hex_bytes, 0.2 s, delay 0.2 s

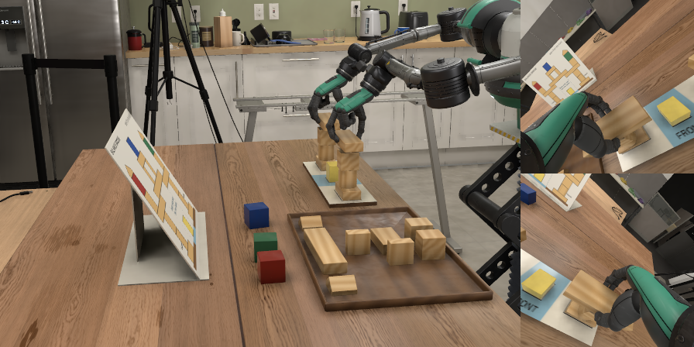R 199 407 2026, 0 100 1, -99 0 -10, 46, tips 15 15 125, 24 76 125, 7 76 125, -10 42 56, -22 41 51. L 228 406 1760, 0 100 0, 99 0 10, 46, tips 16 -15 124, 24 -76 125, 6 -76 125, -10 -43 56, -22 -42 51. Base. Camera 580, -1 28 96, 100 2 0

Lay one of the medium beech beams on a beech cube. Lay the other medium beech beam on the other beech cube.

80E7FF8668008417FFAC48017D38017FF81D8007F781880D8008008008008008007FB7ED87680C7D981CAC77F983580D8047E480E8037F1808800800800800800800800800800
